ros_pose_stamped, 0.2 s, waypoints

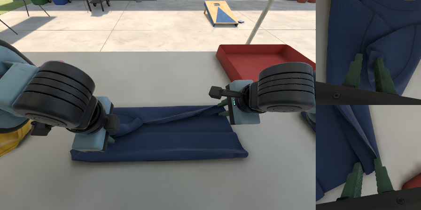R 499 -218 30, 47 0 -88, 88 2 47, 21. L 402 134 37, 21 0 -98, 98 1 21, 22. Base. Head 0 50. Camera 238 0 365, 64 0 -77, 0 -100 0
right_pose: {position: {x: 0.4990, y: -0.2182, z: 0.0305}, orientation: {x: 0.680, y: 0.691, z: 0.173, w: 0.173}}
right_gripper: {position: 0.0214}
left_pose: {position: {x: 0.4016, y: 0.1339, z: 0.0368}, orientation: {x: 0.699, y: 0.707, z: 0.077, w: 0.074}}
left_gripper: {position: 0.0216}
base: {forward: 0.0000, left: 0.0000, turn_left: 0.000}
head: {pan: 0.000, tilt: 0.873}

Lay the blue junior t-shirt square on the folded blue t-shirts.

right_pose: {position: {x: 0.4927, y: -0.2182, z: 0.0308}, orientation: {x: 0.686, y: 0.697, z: 0.149, w: 0.149}}
right_gripper: {position: 0.0324}
left_pose: {position: {x: 0.3961, y: 0.1339, z: 0.0369}, orientation: {x: 0.701, y: 0.708, z: 0.062, w: 0.059}}
left_gripper: {position: 0.0317}
base: {forward: 0.0002, left: 0.0001, turn_left: 0.000}
head: {pan: -0.007, tilt: 0.872}
